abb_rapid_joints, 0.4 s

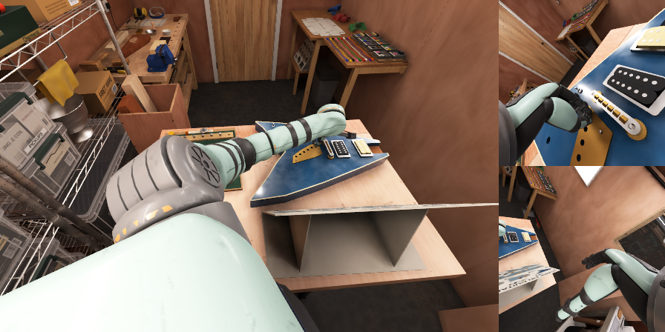R joints 147 41 -86 88 -103 109 -137, 340 38 574, 0 0 -100, 100 0 0, 81, tips 13 -10 103, 18 89 104, 3 90 105. L joints 31 40 -14 74 41 -98 95, 543 457 58, 0 0 -100, -57 -82 0, 1, tips 12 -32 104, 20 -43 105, 5 -48 105. Torso joints 434. Base. Head 60 49. Camera 33 70 604, 32 57 -75, 87 -50 0
T_ROB_R: MoveAbsJ [147.1,41.3,-85.7,88.1,-102.6,108.9,-137.4], vmax, fine, tool0;
T_ROB_R: g_MoveTo 80.6;
T_ROB_R: Set_thumb [12.6,-10.4,103.3];
T_ROB_R: Set_index [17.8,89.0,104.3];
T_ROB_R: Set_middle [3.4,89.6,105.3];
T_ROB_L: MoveAbsJ [31.2,39.7,-14.1,74.0,41.0,-98.5,94.6], vmax, fine, tool0;
T_ROB_L: g_MoveTo 1.3;
T_ROB_L: Set_thumb [11.9,-31.7,103.6];
T_ROB_L: Set_index [19.7,-43.3,104.7];
T_ROB_L: Set_middle [5.0,-48.0,104.8];
Set_torso [434.5];
Set_base [0.0,0.0,0.0];
Set_head [60.3,48.7];

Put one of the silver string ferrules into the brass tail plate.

T_ROB_R: MoveAbsJ [147.1,41.2,-85.8,87.9,-102.6,108.8,-137.5], vmax, fine, tool0;
T_ROB_R: Set_thumb [12.6,-10.3,103.3];
T_ROB_L: MoveAbsJ [31.4,39.6,-14.3,73.4,40.9,-98.0,94.4], vmax, fine, tool0;
T_ROB_L: g_MoveTo 3.3;
T_ROB_L: Set_thumb [12.1,-30.7,103.7];
T_ROB_L: Set_index [19.7,-44.4,104.7];
T_ROB_L: Set_middle [5.1,-49.1,104.9];
Set_head [60.1,48.6];
